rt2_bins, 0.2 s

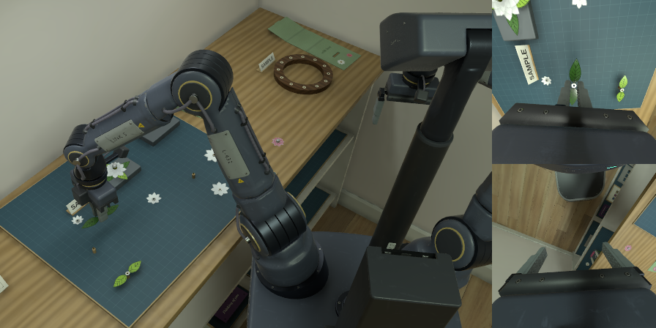R 367 -89 1110, 0 0 -100, 0 100 0, 110. L 131 599 938, 0 0 -100, -65 -76 0, 13. Base. Camera -599 264 1930, 69 1 -73, 8 -99 6

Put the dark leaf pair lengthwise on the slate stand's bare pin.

0 128 128 128 128 128 128 0 143 126 130 128 128 75 231 128 128 128
